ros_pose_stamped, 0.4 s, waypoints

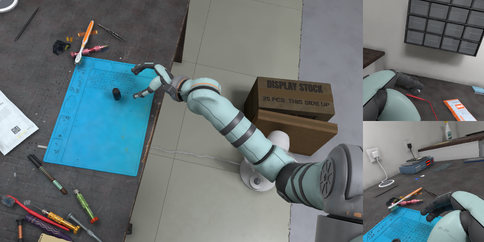R 468 -514 838, 82 25 -51, 29 -96 0, 64, tips 13 1 104, 18 78 105, 3 77 105. L 513 57 1033, 37 -74 -56, -91 -42 -3, 81, tips 13 10 103, 18 -89 104, 3 -89 105. Camera 309 -54 1591, 2 -45 -89, -98 -20 8
right_pose: {position: {x: 0.4680, y: -0.5145, z: 0.8382}, orientation: {x: -0.860, y: -0.129, z: -0.488, w: 0.073}}
right_gripper: {position: 0.0636}
right_thumb: {thumb_x: 0.0128, thumb_y: 0.0013, thumb_z: 0.1045}
right_index: {index_x: 0.0178, index_y: 0.0777, index_z: 0.1054}
right_middle: {middle_x: 0.0035, middle_y: 0.0773, middle_z: 0.1053}
left_pose: {position: {x: 0.5134, y: 0.0567, z: 1.0326}, orientation: {x: 0.740, y: -0.481, z: 0.404, w: 0.241}}
left_gripper: {position: 0.0806}
left_thumb: {thumb_x: 0.0127, thumb_y: 0.0102, thumb_z: 0.1033}
left_index: {index_x: 0.0178, index_y: -0.0890, index_z: 0.1043}
left_middle: {middle_x: 0.0034, middle_y: -0.0895, middle_z: 0.1053}

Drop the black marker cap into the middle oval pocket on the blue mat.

right_pose: {position: {x: 0.4925, y: -0.5082, z: 0.8126}, orientation: {x: -0.860, y: -0.129, z: -0.488, w: 0.073}}
right_gripper: {position: 0.0448}
right_thumb: {thumb_x: 0.0128, thumb_y: 0.0096, thumb_z: 0.1045}
right_index: {index_x: 0.0178, index_y: 0.0696, index_z: 0.1054}
right_middle: {middle_x: 0.0035, middle_y: 0.0682, middle_z: 0.1053}
left_pose: {position: {x: 0.5135, y: 0.0561, z: 1.0323}, orientation: {x: 0.740, y: -0.480, z: 0.405, w: 0.240}}
